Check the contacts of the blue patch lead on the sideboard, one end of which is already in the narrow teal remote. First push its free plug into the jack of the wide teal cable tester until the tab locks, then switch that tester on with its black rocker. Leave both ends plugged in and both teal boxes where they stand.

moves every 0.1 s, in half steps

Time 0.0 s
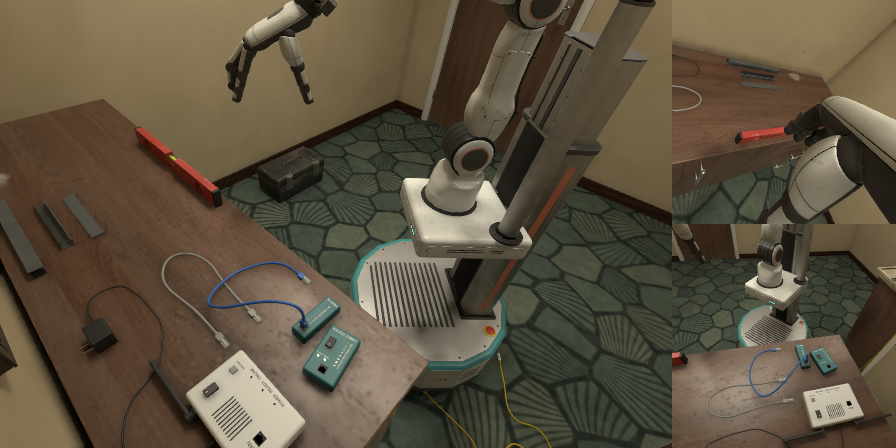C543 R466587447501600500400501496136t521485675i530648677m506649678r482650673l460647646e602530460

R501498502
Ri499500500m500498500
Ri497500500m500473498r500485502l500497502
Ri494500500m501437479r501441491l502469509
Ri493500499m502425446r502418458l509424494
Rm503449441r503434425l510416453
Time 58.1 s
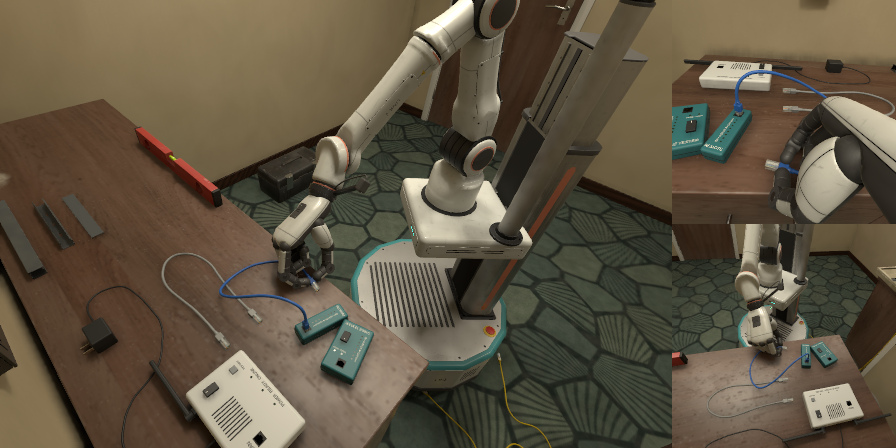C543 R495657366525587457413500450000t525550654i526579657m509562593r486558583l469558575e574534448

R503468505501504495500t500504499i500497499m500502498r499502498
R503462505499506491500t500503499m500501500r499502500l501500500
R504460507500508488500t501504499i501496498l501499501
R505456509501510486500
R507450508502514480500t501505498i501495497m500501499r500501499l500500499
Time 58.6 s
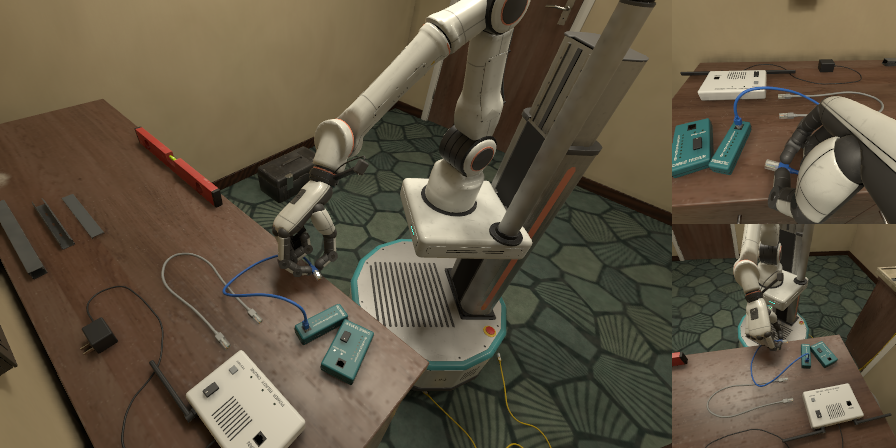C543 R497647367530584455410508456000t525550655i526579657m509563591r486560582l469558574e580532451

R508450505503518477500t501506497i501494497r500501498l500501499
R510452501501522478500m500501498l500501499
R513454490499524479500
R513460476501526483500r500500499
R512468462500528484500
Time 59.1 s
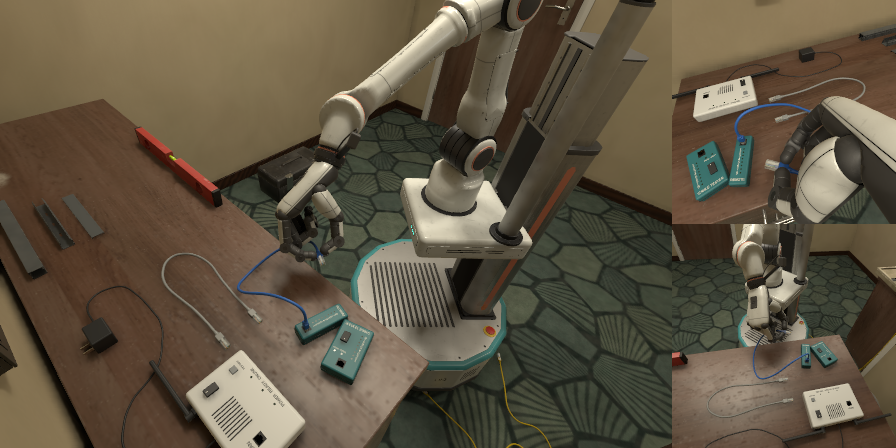C543 R499635365535578448406527477000t525550654i526579657m509564589r486561580l469559573e588530455

R511478452498528485500
R509488448500526484500
R507492449500526481500
R504494453501528478500
R501496460502528476500
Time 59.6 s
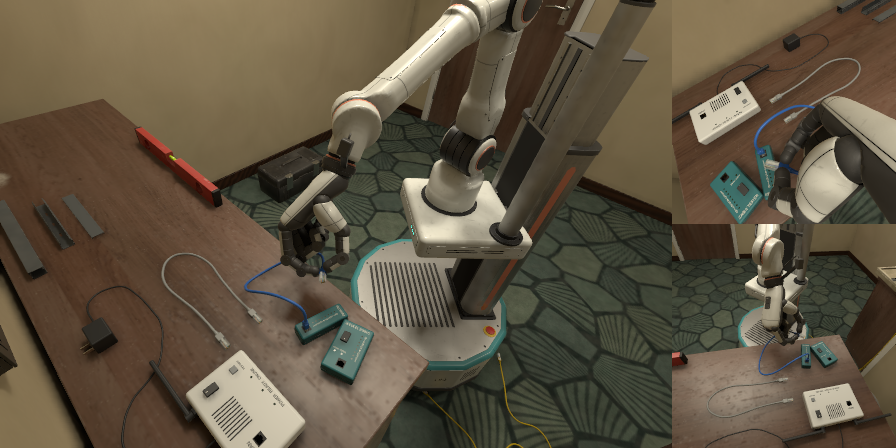C543 R501631351533573440409542502000t525550654i526579657m509564589r486561580l469559573e586531451

R500494465503526475500
R500494469505526474500
R501494474505526474500
R498496478505524474500
R499494479508524474500
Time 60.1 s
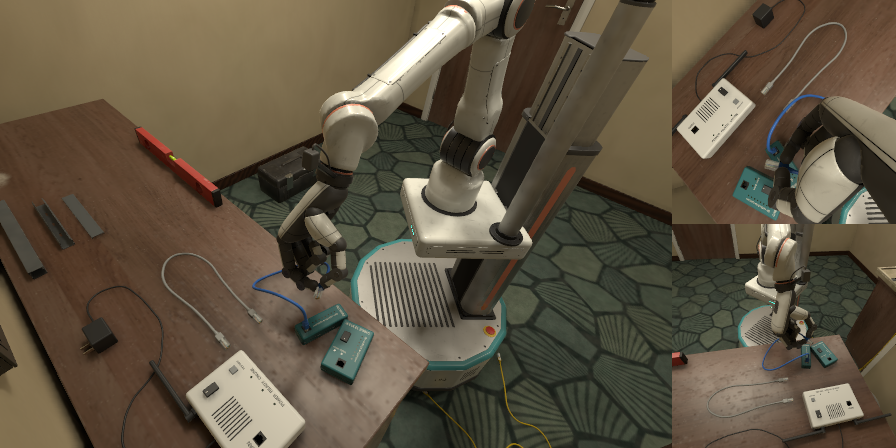C543 R501630342534567434426562525000t525550654i526579657m509564589r486561580l469559573e579533444

R499494479510524473500
R499494482508524474500
R500494484508524474500
R501494486508524474500
R500494484510524473500
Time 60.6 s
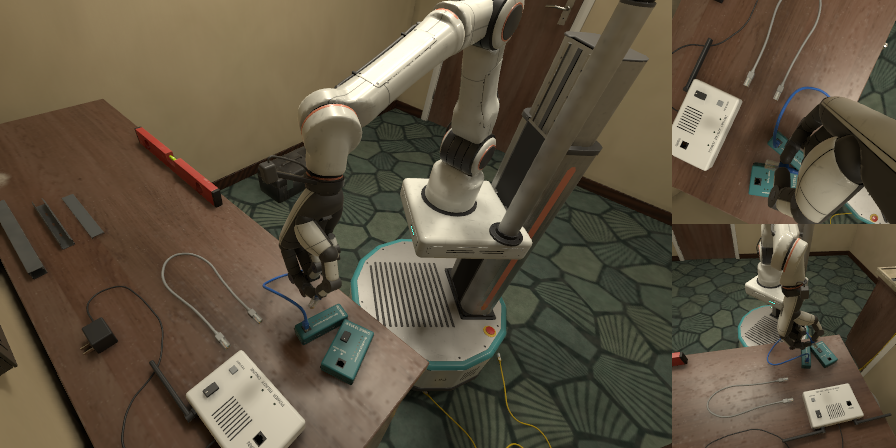C543 R500628336534564432453575547000t525550654i526579657m509564589r486561580l469559573e572536436

R498494485511524475500
R499494487510524478500
R502494487509524476500
R502494487511524475500
R499494487511526475500
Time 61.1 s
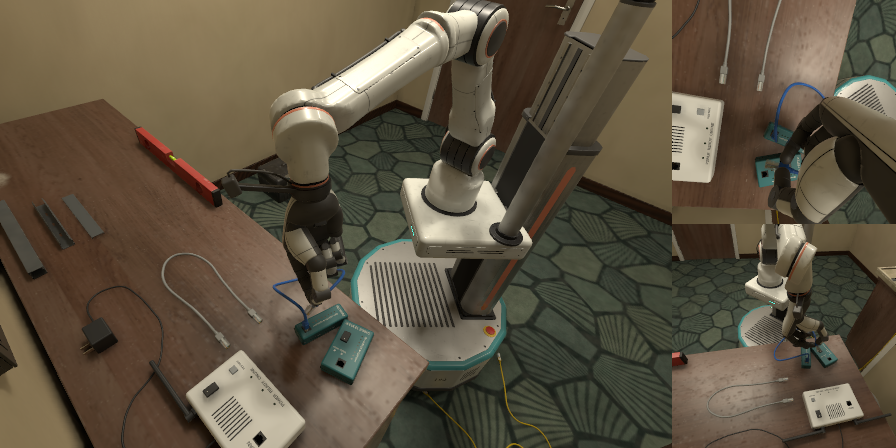C543 R500627332532564430484576563000t525550654i526579657m509564589r486561580l469559573e564542428

R501494486512526477500
R502494487512524477500
R502496487512524477500
R501496490510526478500
R501494490510526478500
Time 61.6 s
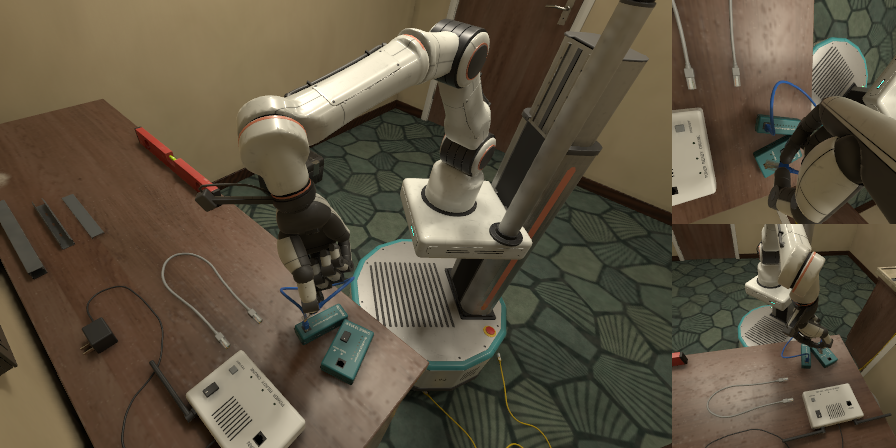C543 R500626328528566430518568572000t525550654i526579657m509564589r486561580l469559573e555550421

R501494490511526479500
R503496489511528479500
R503496489511528479500
R504496491511528479500
R504496491511528479500
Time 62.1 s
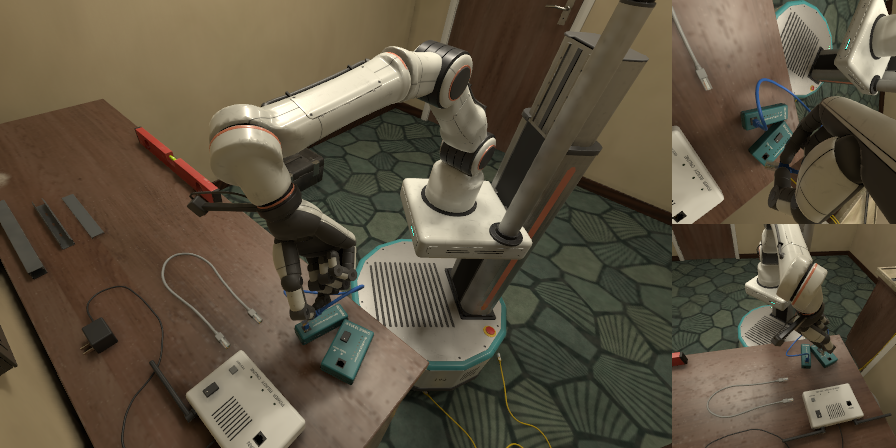C543 R499625325523569432549552570000t525550654i526579657m509564589r486561580l469559573e549558415

R505496490511528479500
R507498491509528480500
R507498491508530481500
R506496494507532484500
R508498493509532483500
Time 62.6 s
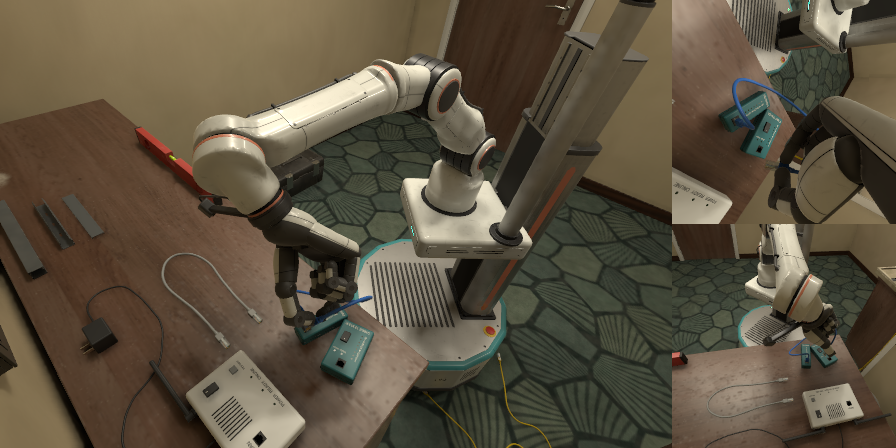C543 R500625322515573433576534555000t525550654i526579657m509564589r486561580l469559573e545562413

R507498496504524488500
R504500500501512495500
R504498502499502498500
Rt502505498i501495497
R501496502t502503499i501497498
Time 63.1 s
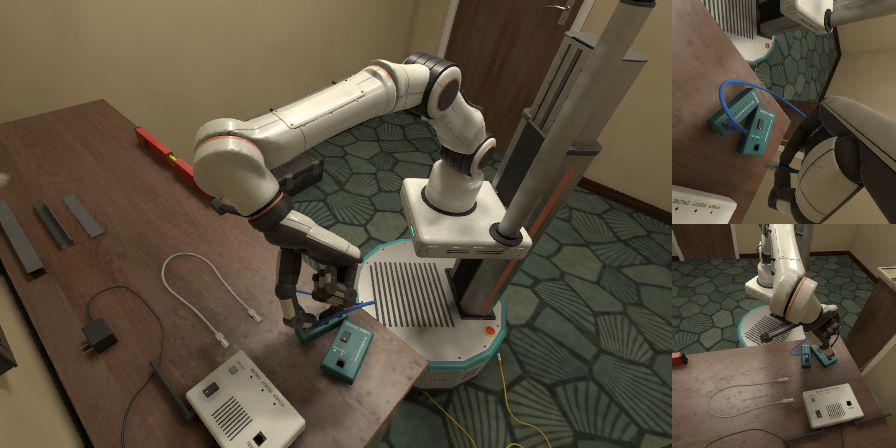C543 R501626321513574434583528547000t525550654i526579657m509564589r486561580l469559573e545562414

Rt501503499i500497499m500499502r500499501l501499501
Rm500499504r500499503l501499502
R503500501500502500500m500499504l501499503
R506500499501514495500t499503499i501496498r500500502
R510500497503528489500
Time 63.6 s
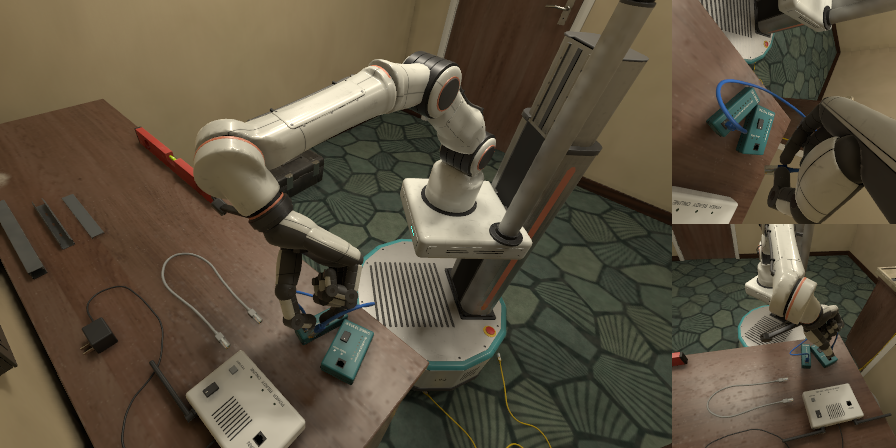C543 R501626321511574434586526544000t525550654i526579658m509563593r486560583l469558575e546561414

R511500496504534488500m500500501
R514500496503536489500t500504499i501495498
R516502495498536489500i501494497m500500499r500500499l500500499
R515502498497536490500t501506498m500501497r500501497l500501498
R516504500494536490500i501493496m500501497
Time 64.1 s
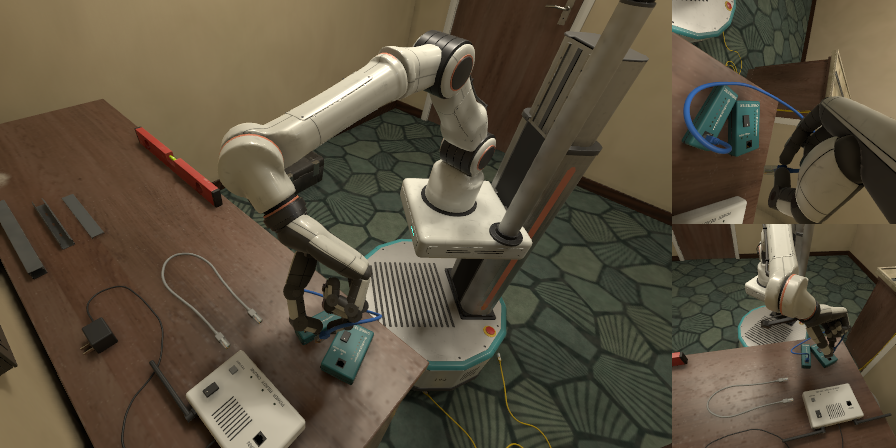C543 R504627319497575434598516513000t524550655i526579658m509563592r486560582l469558574e551553420

R518506499491534489500t501507497m500501497r499501497l500501498
R518508499486534492500
R519508500481532492500
R518510503481532492500
R518512503483532494500
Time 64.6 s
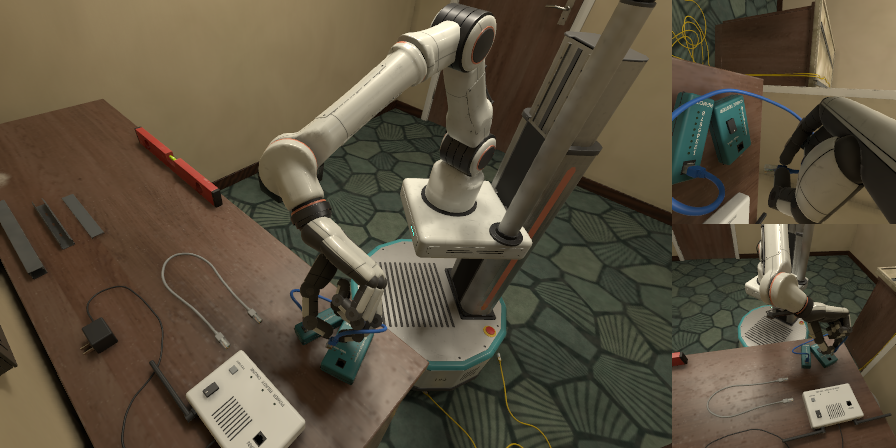C543 R507630318481568429598506480000t524550655i526579657m510564590r485561580l468559572e560543429

R520514502484534496500
R520518502485534495500
R517522501490530495500
R515524502495526496500
R513528502498520497500
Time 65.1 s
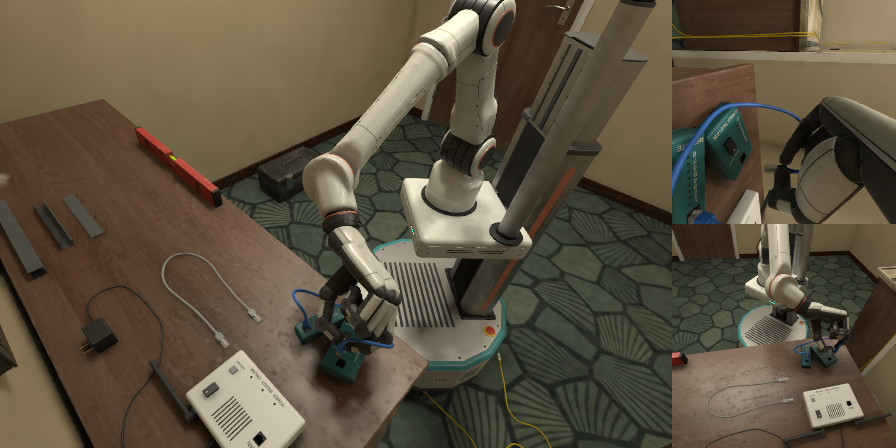C543 R511636317463562431587498451000t524550655i526579657m510564590r485561580l468559572e569538434

R509528504499514498500
R504516502m500500499
Rt500506497i501494497
R501498502500500500500t500505498
Rt501504498i501496498m500499502r500500501l501500501
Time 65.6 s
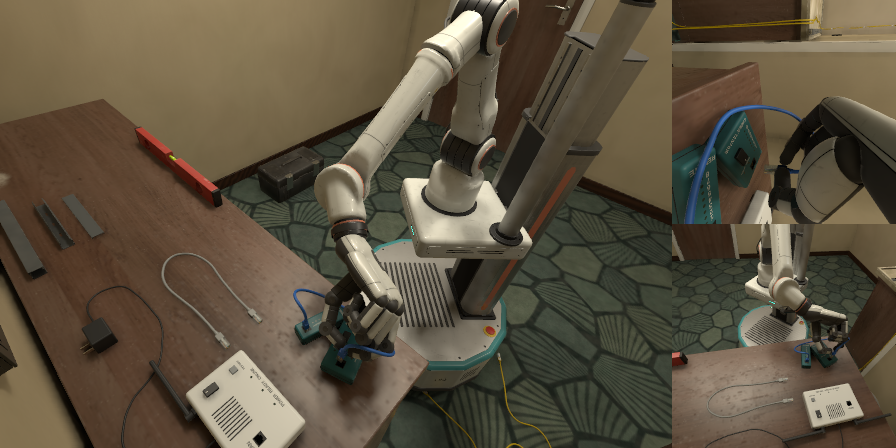C543 R511640318459563434584497446000t524550655i526579657m510564589r485561580l468559572e570538434

R502500503m500499504r500499502l501499502
R502506503503498498500m500499504r500499503l501499503
R504512502507496496500t500504498m500500503
R503514501507496496500
R501512502505498497500
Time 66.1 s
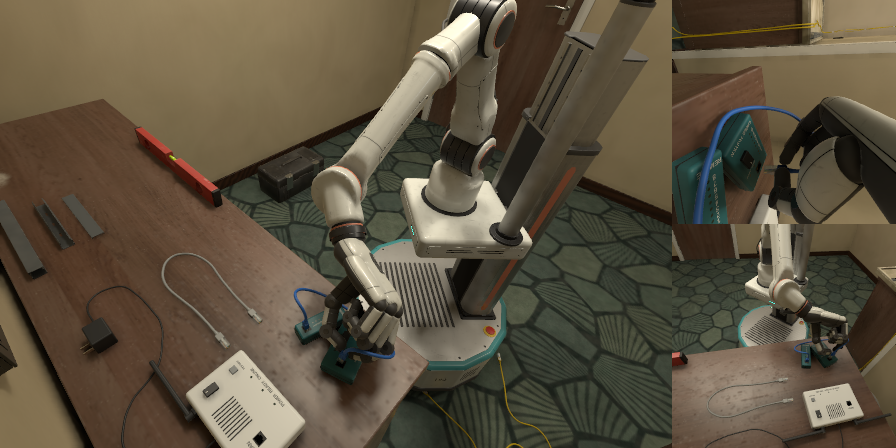C543 R512643318462566435585498448000t524550655i526579657m510563594r485560583l469558575e568539433

R501508502m500500501r500499501l501499501
hold
hold
R499498503
R498500501498500497500
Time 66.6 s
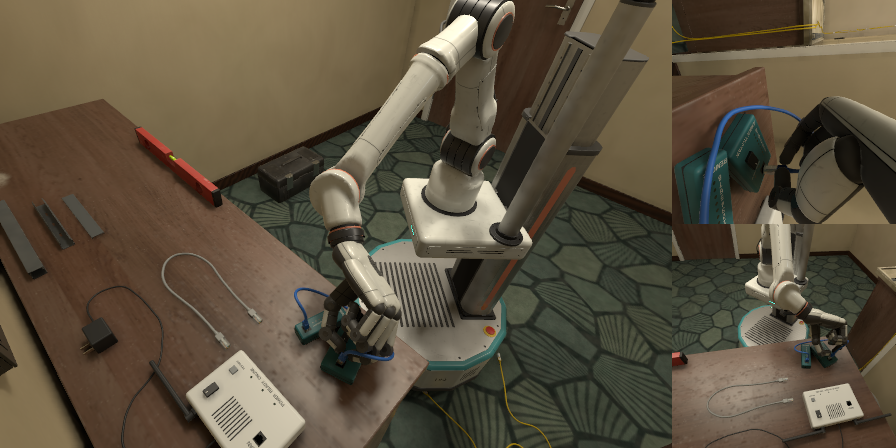C543 R512644318463567436585497448000t524550655i526579657m510563594r486559584l469557576e567539432

hold
R499500498496500498500
hold
hold
hold
R501500502
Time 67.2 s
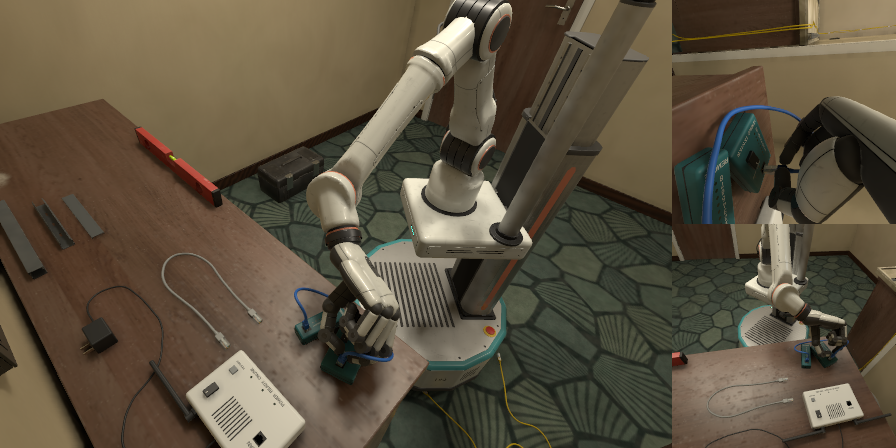C543 R512644317464567435585495448000t524550655i526579657m510563594r486559584l469557576e566540431

R501500502499500498500
R501500502
R501502502499500498500
R501502502499500498500
hold
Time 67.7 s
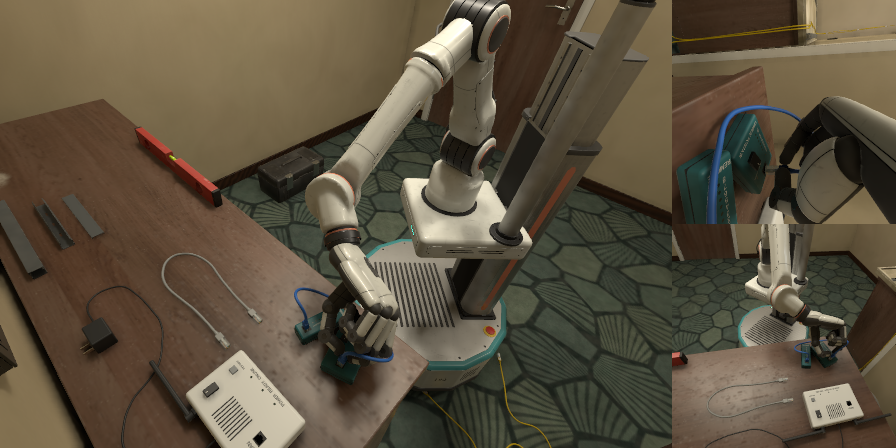C543 R512645317465567434585493448000t524550655i526579657m510563594r486559584l469557576e566540431

hold
R501496502
R502496503
hold
R500498504
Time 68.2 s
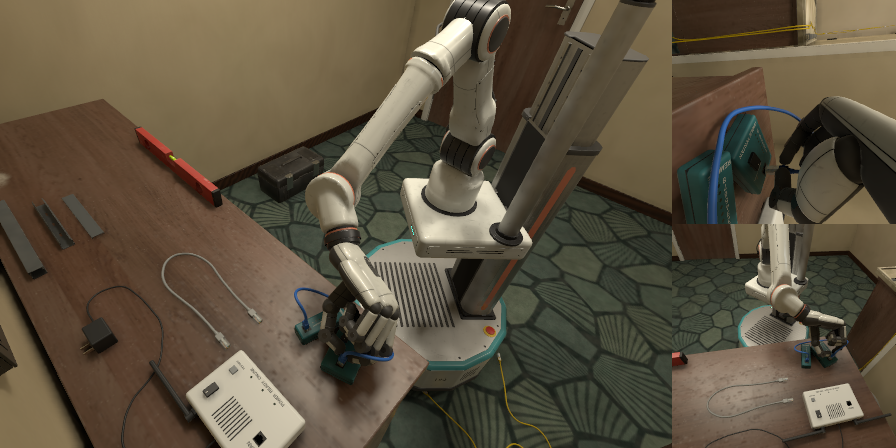C543 R512645318465567434585493448000t524550655i526579657m510563594r486559584l469557576e566540431

R500500504
hold
R501500502
hold
hold
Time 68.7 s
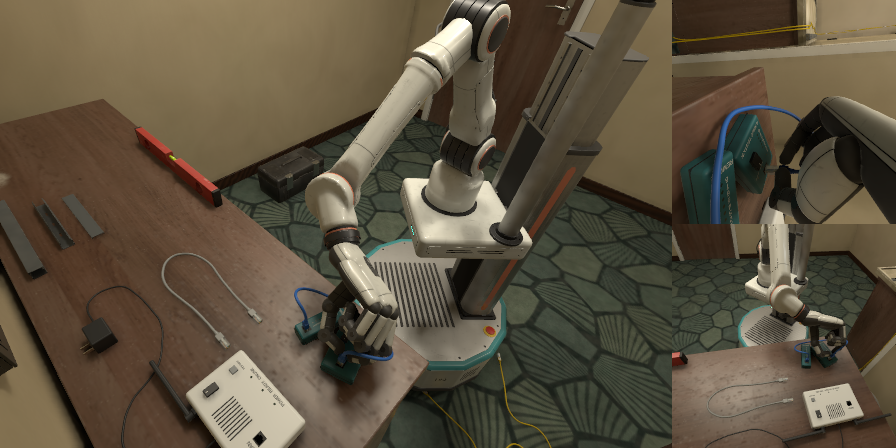C543 R512645318465567434585493448000t524550655i526579657m510563594r486559584l469557576e566540431

hold
hold
R502500499
hold
hold
R503500501499500498500
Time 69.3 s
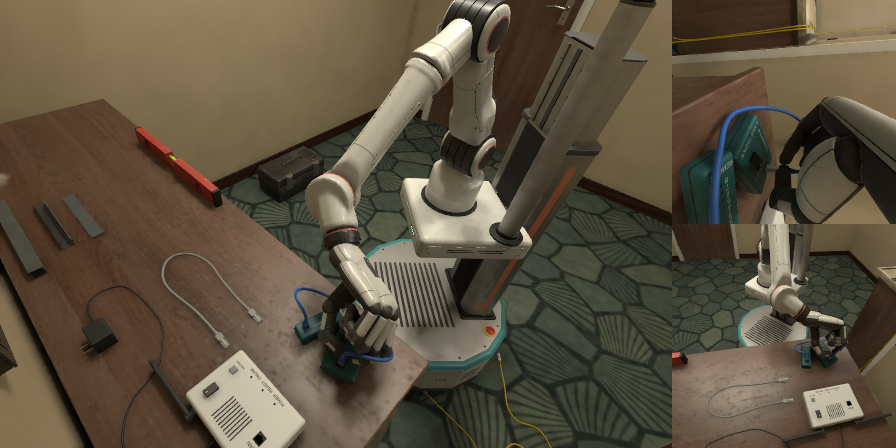C543 R512645318465567434585493448000t523550655i526579657m510563594r486559584l469557576e565540431

hold
hold
R501498502t502505498i501495497m500500499r500501499l501501499
Rt502506498i501494497m500500498r500501498l500501498
R500498500m500501497r500501497l500501498
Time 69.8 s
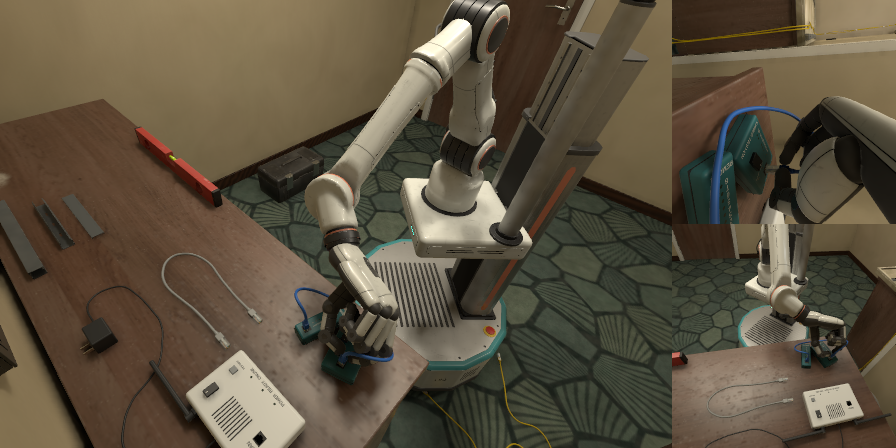C543 R512645317466567434585492448000t524550655i526579657m510563593r486560583l469558575e565540431

Rt501504499i500495498l500501498
R500500500i500496498m499500500r500500499l501500500
R500500500498498501500m500499502r500500501l501499502
Rr500499502
Rm500499502r500499502
hold
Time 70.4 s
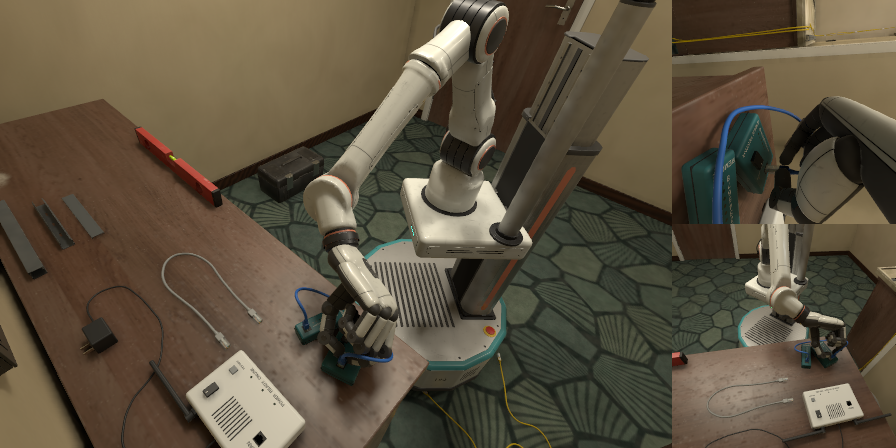C543 R512645317466566433586492449000t523550655i526578658m509562594r486559584l469557576e565541431

hold
R500502504496500500500
R501504506493500500500
R501504506488500500500
R501504506488500500500
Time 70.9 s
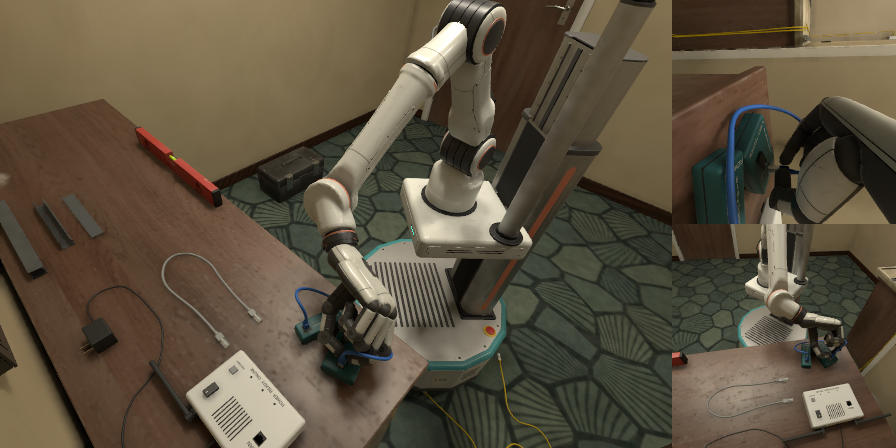C543 R512646318466562429586489450000t523550655i526578658m509562594r486559584l469557576e564541431

R501506506490500499500
R500504504490500499500
hold
hold
hold
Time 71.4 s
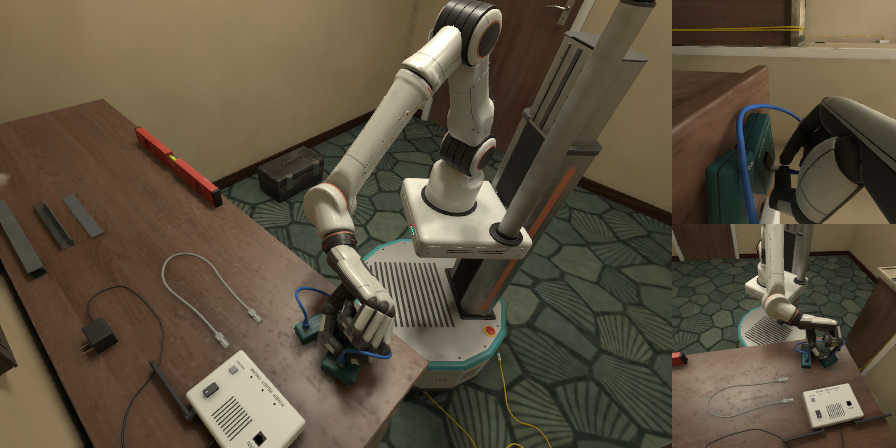C543 R512647318467558426586486450000t523550655i526578657m509562594r486559584l469557576e562542430

R501502502
R503504501
R504504502498500501500l501500501
Rt502505498i501495498m500501500l501500500
R501502502t502506497i501494497m500501499r500501498l500501499
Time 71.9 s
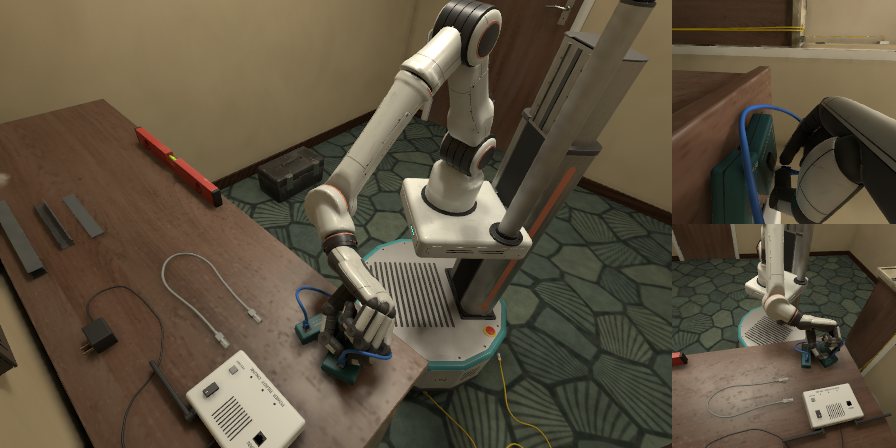C543 R512648318466558425586486450000t523550655i526578658m509563594r486559584l470557576e562542430

Ri501495497m500501498l500501498
Ri501494497m500501498r500501498
Rt502507497m500501497r499501498l500501498
hold
Rt502504498i501497498m500499502r500499502l501499502
Rt501500499i500504499m500498509r501497505l501498505
Rt501497499i499508499m499499513r500497510l501497509
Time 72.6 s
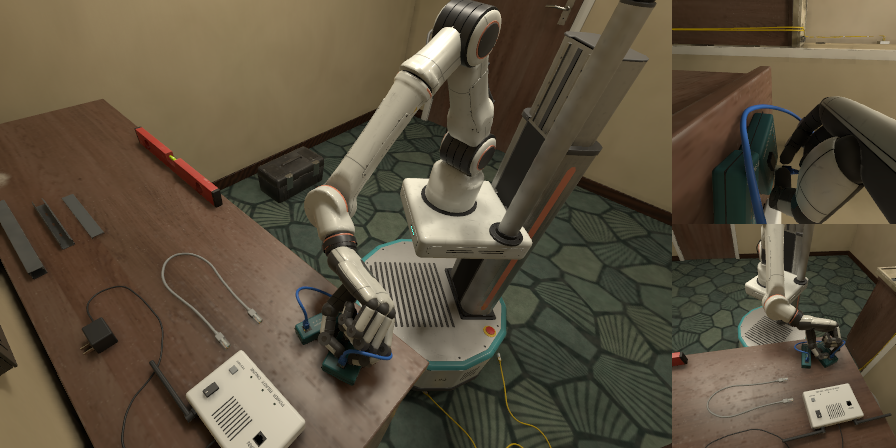C543 R512648318466558426586486450000t524550654i526581657m509562597r486558585l469557577e562542430

Rt501495500i499508500m499499510r500499505l500499505
Rt500496500m500499505r500500503
Rt500499500m500500503r500500503l501500503
Rl501500502
Rr500500503l501500502
Rl500499501
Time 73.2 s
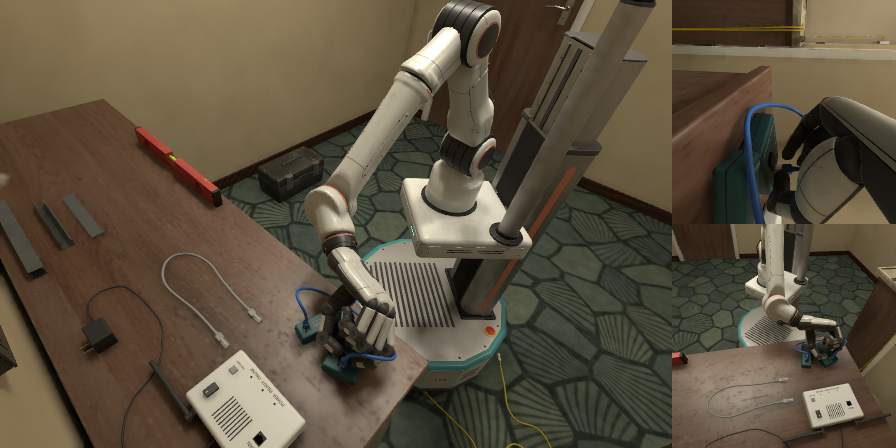C543 R512648318466558426586486450007t524546654i525588657m509562606r486557593l470556584e561542430

hold
hold
R498496497489500509500
R496494493480500517500
R495494491478500518500
R495490491480500517500
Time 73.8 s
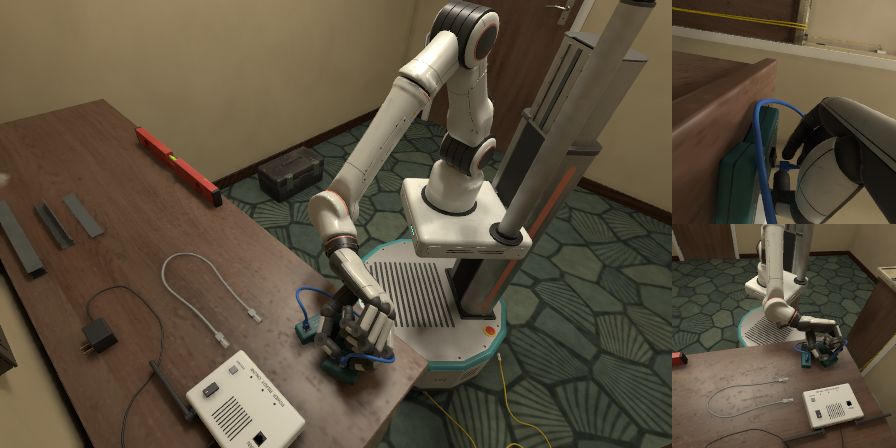C543 R511647316461545420587488452007t524546654i525588657m509562606r486557593l469555584e560543429

R497492495487500510500
hold
hold
hold
Rt500505500i500494500
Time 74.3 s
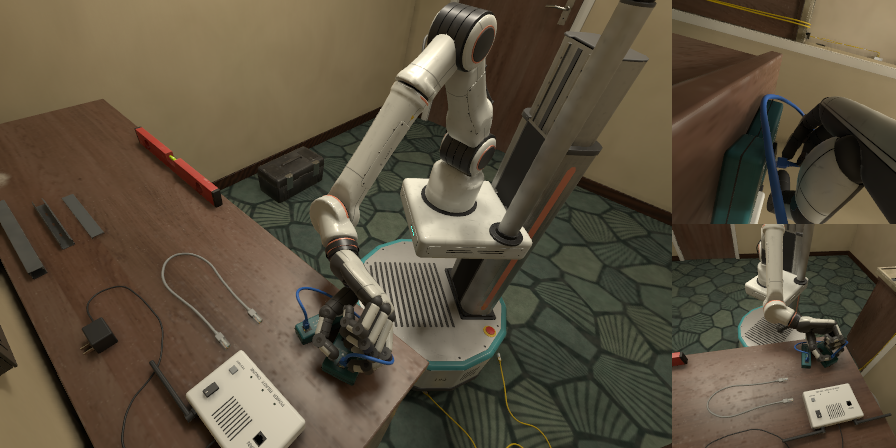C543 R510646315460539417587490452007t524547654i525587657m509562606r486557593l469555584e560544428

hold
Ri501494499
Rt500502500i500501499
Rt501504498i501493497m500500498r500500499l501501499
Rt501510494i502486493m500499495r500500496l501501496
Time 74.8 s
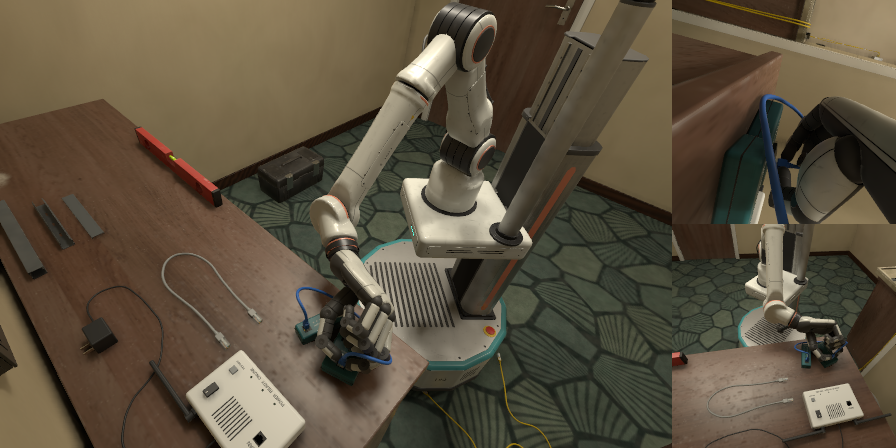C543 R510646315460539417587490452000t525552654i526582656m509561604r486557593l470556584e560544428

Rt502515492i503481491
Rt502516492m500500495r500500496l501501496
Rm500500495r500500496l501501497
Ri503484491m500500496r500500496l501501497
Rm500500496r500501496l500501497
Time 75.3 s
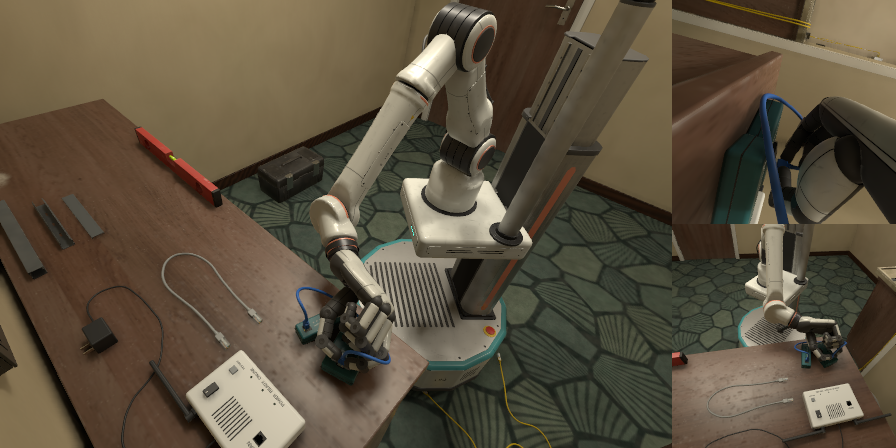C543 R510646315460539417587490452000t525552654i526580656m509561596r486557586l470557577e560544428

Rm500500496r500501496l500501497
Rm500500496r499501496l500501497
R501500502m500501496r499501496l500501497
R501504502
R501506502m500502498r500502498
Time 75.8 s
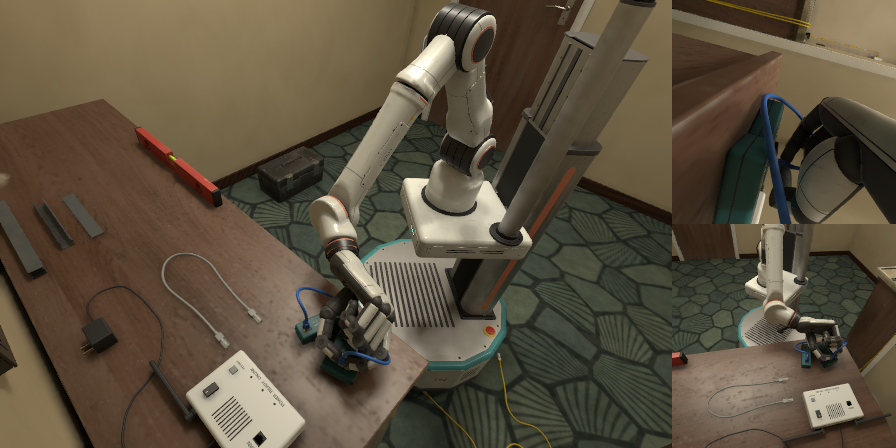C543 R510646315460539417587490452000t524552653i526580656m509562590r486559580l469559573e559544428

R502508503
R500510504
R500510504
R501510502
R501508502
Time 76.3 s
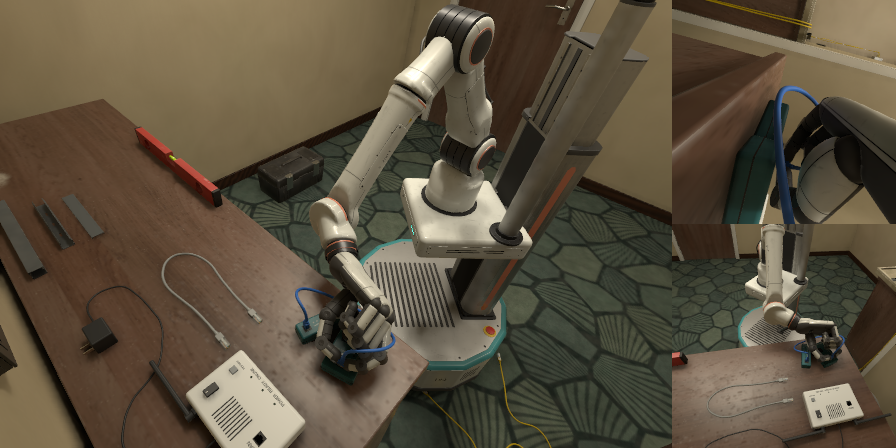C543 R510648315460539417587489452000t523552653i526580656m509563589r486560580l469559573e558545428

R501508502
hold
hold
R501502502
R501498502
R501496502
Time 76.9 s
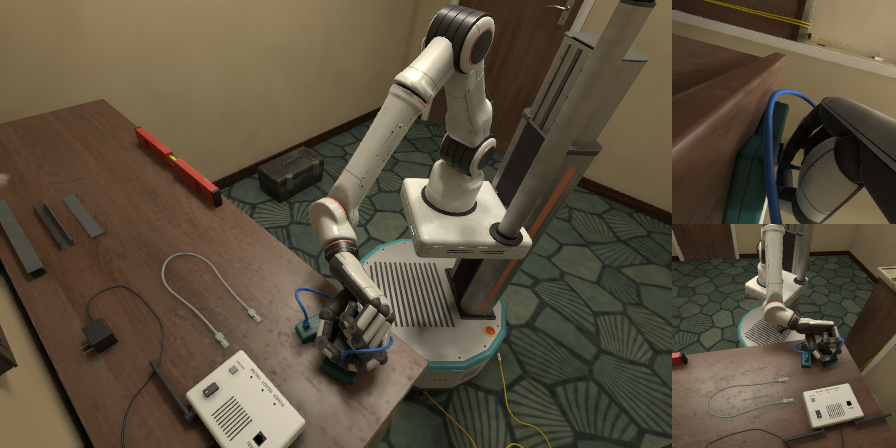C543 R510647315460539417587490452000t523552653i526580656m509563589r486560580l469559573e559545428

R501494502
hold
hold
hold
hold
R500498500500496500500
